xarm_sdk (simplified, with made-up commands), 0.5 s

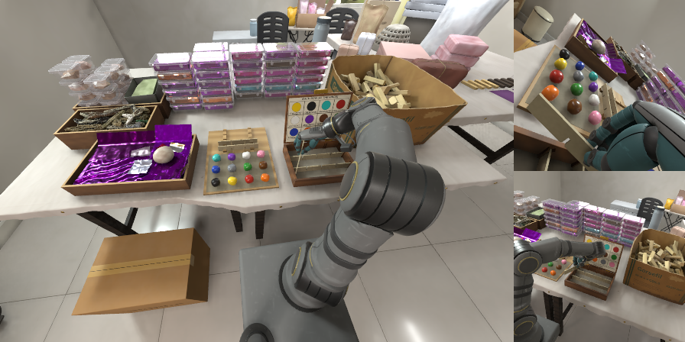R 419 -66 97, 6 11 -99, 46 88 12, 0, tips 13 35 103, 20 44 105, 5 44 105. Base. Camera 14 148 525, 62 -9 -78, -14 -99 0
arm.set_servo_cartesian([419.0, -65.7, 97.5, 172.9, 0.3, 152.5])
arm.set_gripper_position(0)
arm.move_thumb(12.7, 34.8, 103.4)
arm.move_index(20.1, 43.5, 104.8)
arm.move_middle(4.8, 43.9, 104.8)
base.move(0.0, 0.0, 0.0)

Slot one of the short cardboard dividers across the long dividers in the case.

arm.set_servo_cartesian([427.9, -192.6, 95.0, 173.2, 0.1, 175.5])
arm.move_thumb(18.7, 70.3, 79.6)
arm.move_index(14.9, 24.8, 94.7)
arm.move_middle(3.8, 25.1, 92.6)
base.move(-0.1, 0.0, 0.0)
